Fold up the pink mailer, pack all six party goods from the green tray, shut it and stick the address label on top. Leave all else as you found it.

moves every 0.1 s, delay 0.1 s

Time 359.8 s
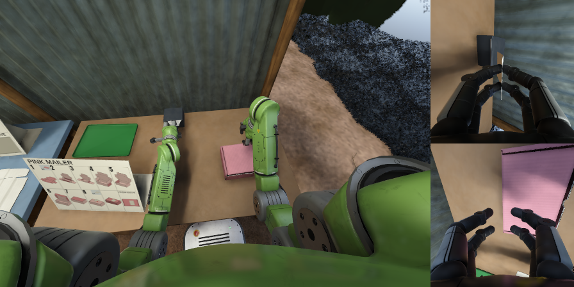C559 R536652353497597526513526404030t518477646i518523647m482523646r482477646e543634272 L444657372483546587491411545000t518505646i518494646m482494645r482505646e447639241

L515492474492499499500
hold
L500500498
hold
hold
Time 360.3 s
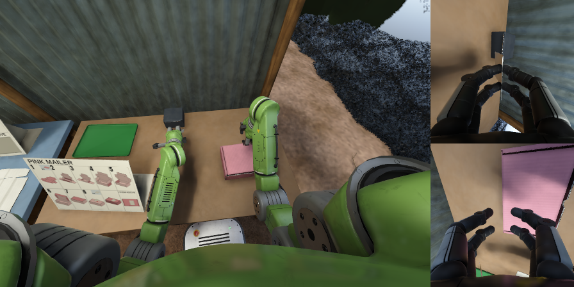C559 R536652353497597526513526404030t518477646i518523647m482523646r482477646e543634272 L450654361483556581489417555000t518505646i518494646m482494645r482505646e446637236

B498495500
B495485500
B491473500
B487463499
B483454499
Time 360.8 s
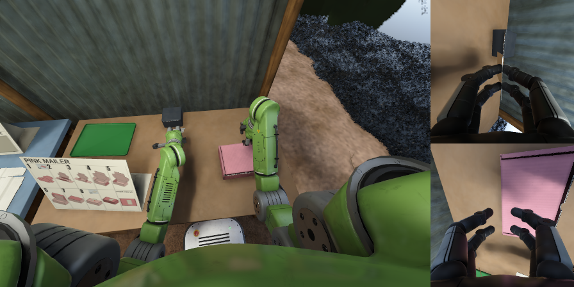C559 R538652353498597526513526404030t518477646i518523647m482523646r482477646e546634271 L451654360483556581488417555000t518505646i518494646m482494645r482505646e449637235

B481447499
L502499499 B479441499
B478438499
B478437499
B479439499
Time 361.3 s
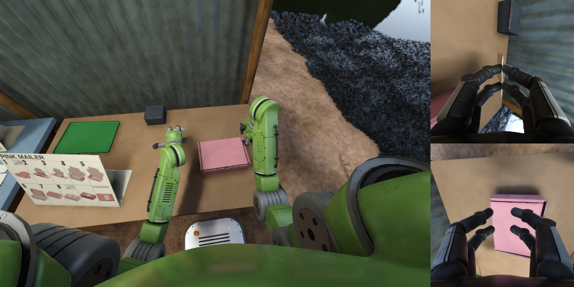C559 R536652353498597526513526404030t518477646i518523647m482523646r482477646e543634272 L450654360483556581489417555000t518505646i518494646m482494645r482505646e446637236

B479442499
B481447500
B484454500
L497500499500500499500 B487463499
B490474499
